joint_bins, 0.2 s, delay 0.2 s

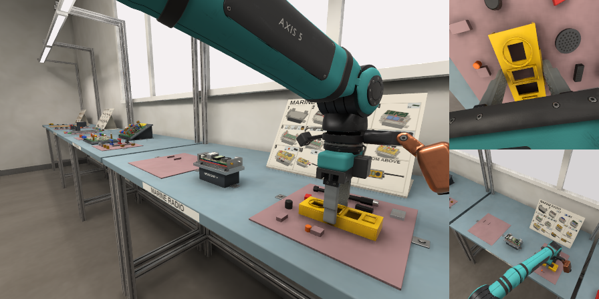R joints 10 5 103 0 72 76, 688 -110 23, 0 0 -100, 100 7 0, 58. Camera 277 -254 216, 64 75 -18, 76 -65 -1

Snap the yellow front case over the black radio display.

121 125 123 128 135 79 106
